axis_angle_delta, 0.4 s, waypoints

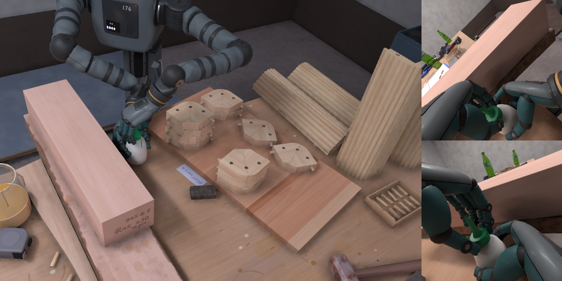R 463 178 45, 59 63 -50, 73 -68 1, 49, tips 24 13 124, 24 76 125, 7 79 124, -10 43 56, -22 42 51. L 458 175 103, -1 0 -100, -57 82 1, 22, tips 20 -28 124, 20 -66 125, 3 -64 125, -13 -60 121, -28 -63 110. Camera 1313 502 921, -74 -9 -67, -21 97 10

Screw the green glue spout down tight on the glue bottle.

right position: -0.2 -0.2 -1.2; rotation: -0.17 0.98 -0.02 1.5; gripper: 3.5; thumb: -0.5 3.2 -0.8; index: -0.3 -1.7 -0.3; middle: -0.1 -1.7 -0.3; ring: 0.0 -0.1 0.0; little: 0.0 0.0 0.0
left position: 0.6 0.0 0.0; rotation: -0.01 -0.02 -1.00 28.5; gripper: 0.4; thumb: -0.8 -3.0 -1.2; index: 0.0 2.0 -0.7; middle: 0.1 0.8 -0.3; ring: 0.0 -0.1 0.0; little: 0.0 0.0 0.0
